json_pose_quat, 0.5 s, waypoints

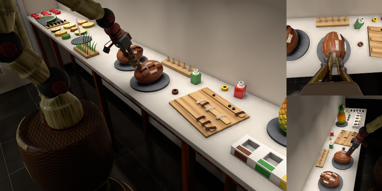R 431 90 987, 43 4 -90, 16 -99 2, 11. Base. Camera 48 -921 1510, 30 77 -55, 90 -43 -11
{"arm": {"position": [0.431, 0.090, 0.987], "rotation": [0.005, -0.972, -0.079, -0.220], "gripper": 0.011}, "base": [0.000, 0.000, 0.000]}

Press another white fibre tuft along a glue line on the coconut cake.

{"arm": {"position": [0.439, 0.092, 0.976], "rotation": [0.002, -0.972, -0.084, -0.218], "gripper": 0.009}}
